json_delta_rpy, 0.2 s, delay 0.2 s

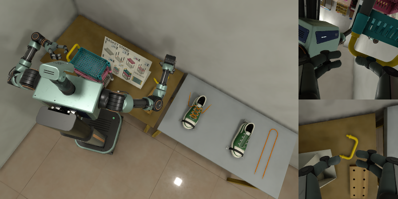R 533 -495 188, 20 -3 -98, -35 -93 -4, 31, tips 0 -25 129, 12 23 131, -12 23 131. L 339 219 376, -34 -93 11, 89 -36 -28, 28, tips 0 23 129, 12 -22 130, -12 -22 131. Base. Camera -190 -392 1607, 29 -2 -96, 24 -97 9

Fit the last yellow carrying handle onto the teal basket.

{"right": {"position": {"x": -6.5, "y": -2.7, "z": -34.8}, "rotation": {"roll": -0.4, "pitch": 3.6, "yaw": -5.7}, "grip": 0.24}, "left": {"position": {"x": 26.1, "y": -19.6, "z": 35.4}, "grip": 0.32}}
